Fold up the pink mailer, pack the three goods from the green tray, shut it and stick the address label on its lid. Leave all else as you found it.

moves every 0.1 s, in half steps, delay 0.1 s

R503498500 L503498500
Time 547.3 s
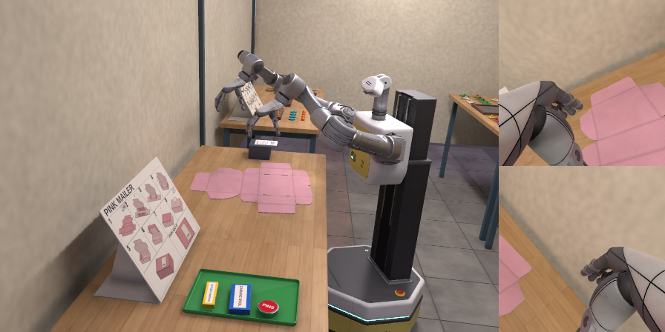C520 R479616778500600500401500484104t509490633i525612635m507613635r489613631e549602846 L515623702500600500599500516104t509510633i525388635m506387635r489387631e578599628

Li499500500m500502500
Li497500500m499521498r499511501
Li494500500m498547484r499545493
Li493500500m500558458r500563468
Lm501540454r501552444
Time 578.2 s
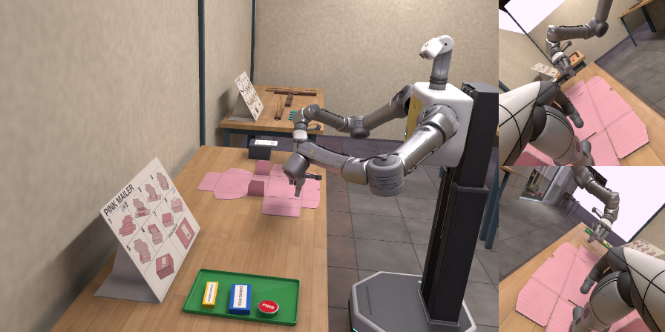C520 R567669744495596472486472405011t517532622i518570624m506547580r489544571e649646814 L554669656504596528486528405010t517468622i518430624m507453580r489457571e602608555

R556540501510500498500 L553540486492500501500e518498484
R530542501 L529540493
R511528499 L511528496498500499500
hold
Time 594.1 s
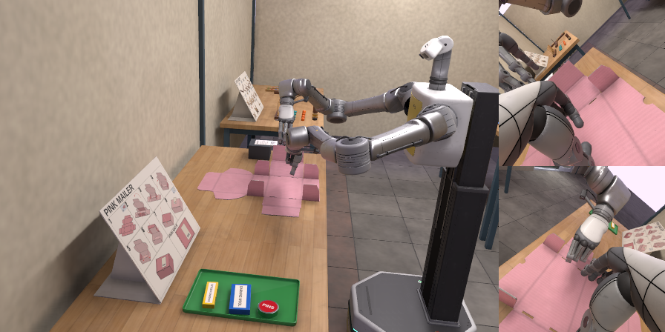C520 R544638732500600500485500401104t509490633i524612635m507613635r488614631e612622800 L549660688489599513485511402012t516469623i518430624m507453580r489457571e581601577

R530552419501500496500 L581492419488500511500
R531556417501500496500 L569508430491500508500
R533562418500500497500 L551528449493500505500
R529570429500500497500 L531544471496500502500
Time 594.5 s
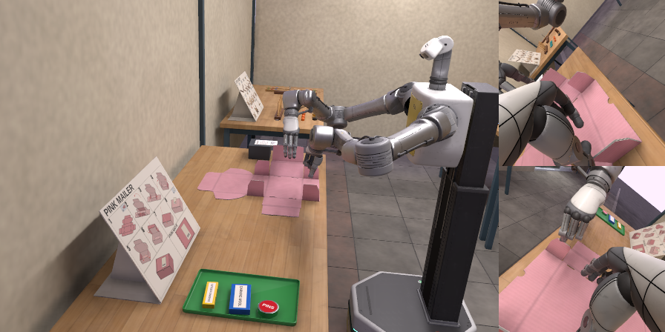C520 R551650714503600501485501401104t509490633i524612635m507613635r488614631e610632792 L566659670480598505486502401011t517469622i518430624m507453580r489457571e595598559

R524584442498500496500 L513552490497500500500
R515590463498500496500 L503552500t501496500i500504500
R509592482500500497500 L502546501t501495500i500505500
R505580494 L504534501t501495500i500506500
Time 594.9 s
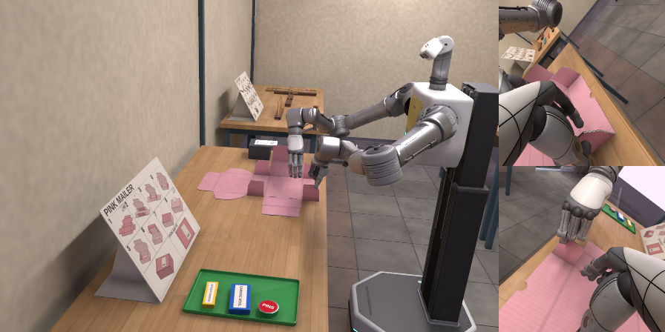C520 R554666703506600500485501401104t509490633i524612635m507613635r488614631e612640786 L568668668479598503486500401010t517468622i518431624m507453580r489457571e596603559

R504564498500498500500 L504522501t501495500i501506500
R502546501 L503512503t501495500i501506500
R502532501 Lt501495500i501506500
R502524504 L503506503t501495500i501506500
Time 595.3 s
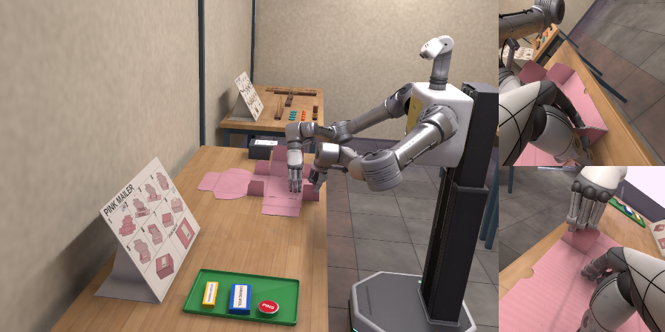C520 R555680702507600500486501401104t509490633i524612635m507612634r488614631e616646784 L568673668479598503486500401000t518460622i519439624m507453577r489457571e597607559

Rm499501502 L502506507t501495500i500501499
L497502507t500499499i500503498
Rm498501503 L489494504500500497500t500493497i501509495m500500501r500500498
Rm498501503 L479488504499500494500t502486493i503515492m500500497r500500497
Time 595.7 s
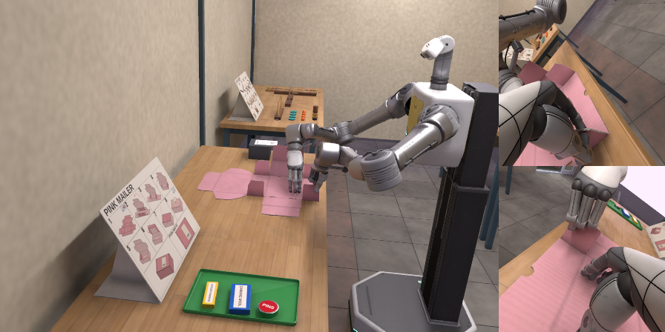C520 R555681702505600497486498401104t509490633i525612635m508612634r488614631e617647785 L568673669480598503486500401000t518458622i519441624m507453578r489457571e596606561

L472482503499500492500t502483492i504516490r500500497
L466480504498500490500t501483492i503515491m500500497r500500497
Rm498501503 L461480504497500487500t502483493i503515492m500500497r500500497
L457482506497500487500t502483493m500500497r500500497
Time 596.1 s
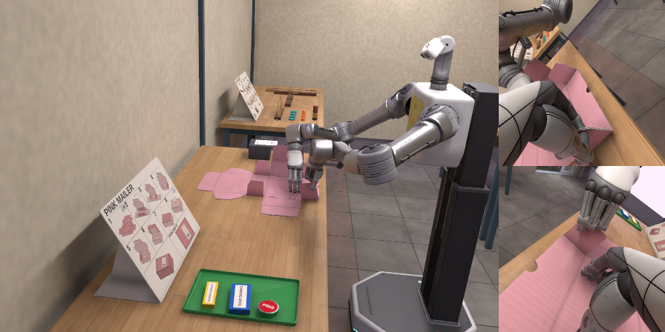C520 R554680702505600497486497401104t509490633i525612635m506613635r488614631e617647785 L563670670486599502486500401000t518457622i520443623m507453574r489457567e591601564

L454488509498500486500t502483493m500500497r500499497
R504520501 L452496508498500486500t502483492m500500497r500499497
Rt500499500 L451502507497500487500t502483492m500500497r500499497
L454508506497500487500t502483492m500499498r500499497
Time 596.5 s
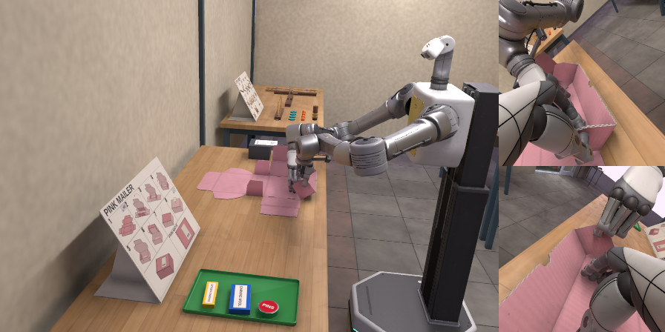C520 R554680702504600496486497401104t509490633i525612635m505613636r488614631e617647785 L555668671496600501486500401000t519457622i520443623m507453570r489456563e586599570

L457514506499500489500t502483492m500499498
L461518504499500489500t502483492m500499499r500499498
Rm501499501 L463522504499500489500t502484493m500499499r500498499
L468524502499500489500t502484493
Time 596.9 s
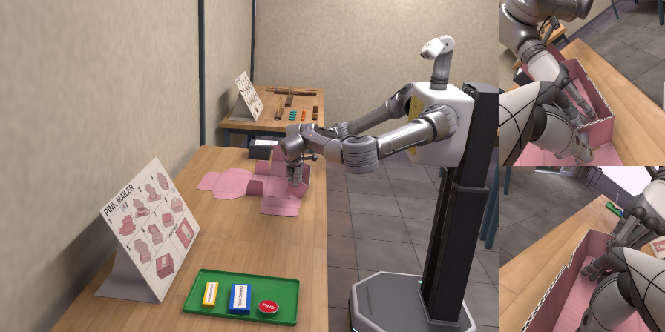C520 R554680702504600496486497401104t509490633i525612635m505613636r488614631e617647785 L548669672504600500486500401000t519457622i520443623m507452568r489455561e583600575

L472526503498500490500t502483492e482516535
L480522502498500493500t501491497i501508497e486510527
Lt500500499i500501500r500501500
Lt500501500i500499500
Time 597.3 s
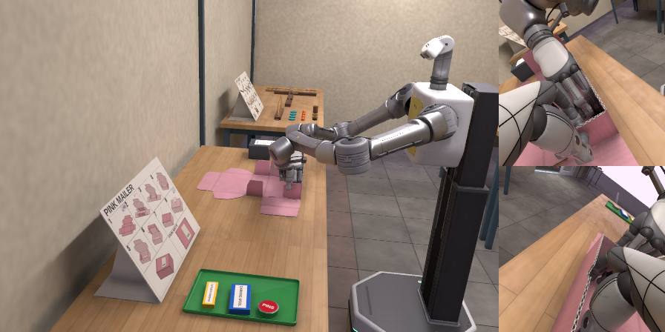C520 R554681702505600496486497401104t509489633i524612635m506613635r488614631e617647785 L542673673512599498486500401000t519457622i520443623m507451568r489453560e579603581

R504518501509500495500i501501500 L501506498500500500500
Rt500501500 Lt500501500i500499499
L500500500i500499500
Lt499505500i499495500m500501501r500500501
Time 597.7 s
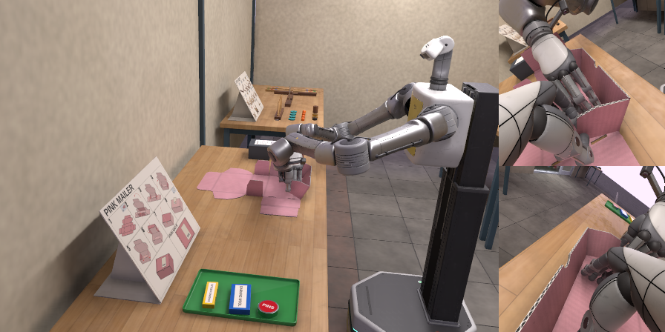C520 R554680702505600496485497401104t509489633i525613635m507613635r488614631e617647785 L542674673512599498486500401000t518459622i520441623m507451568r489454560e579604581

Rm500498503 Lt499509500i499490500m500501506r500502505
Lt498510500i498490500r500501506
Rt500502501 Lt499506500m500500507r500501506
Lm500500506r500501506
